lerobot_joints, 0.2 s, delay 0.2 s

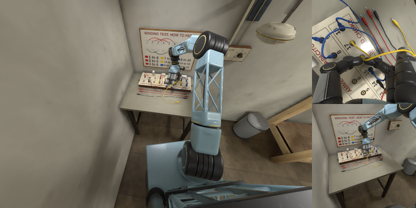R joints 17 54 22 74 -25 79 -120, 776 -96 71, -36 -11 -92, -61 78 14, 2, tips 0 -16 158, 30 103 173, 0 10 160, -30 108 170. Torso joints 445. Base. Camera 12 195 787, 58 -7 -81, -12 -99 0
{"j1.pos": 16.9, "j2.pos": 53.8, "j3.pos": 21.7, "j4.pos": 73.7, "j5.pos": -24.5, "j6.pos": 78.6, "j7.pos": -119.8, "grip.pos": 1, "thumb_x.pos": 0.0, "thumb_y.pos": -15.6, "thumb_z.pos": 158.3, "index_x.pos": 30.3, "index_y.pos": 103.4, "index_z.pos": 173.1, "middle_x.pos": 0.0, "middle_y.pos": 9.6, "middle_z.pos": 159.8, "ring_x.pos": -30.3, "ring_y.pos": 108.0, "ring_z.pos": 170.0, "t1.pos": 444.8, "forward.pos": 0.0, "left.pos": 0.0, "turn_left.pos": 0.0}

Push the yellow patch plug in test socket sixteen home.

{"j1.pos": 16.7, "j2.pos": 54.8, "j3.pos": 21.6, "j4.pos": 73.7, "j5.pos": -24.6, "j6.pos": 77.9, "j7.pos": -119.6, "grip.pos": 0, "thumb_x.pos": 0.0, "thumb_y.pos": 0.2, "thumb_z.pos": 148.3, "index_x.pos": 30.3, "index_y.pos": 108.6, "index_z.pos": 170.4, "middle_x.pos": 0.0, "middle_y.pos": -11.7, "middle_z.pos": 144.6, "ring_x.pos": -30.3, "ring_y.pos": 103.5, "ring_z.pos": 172.3, "t1.pos": 444.4, "forward.pos": 0.0, "left.pos": 0.0, "turn_left.pos": 0.0}
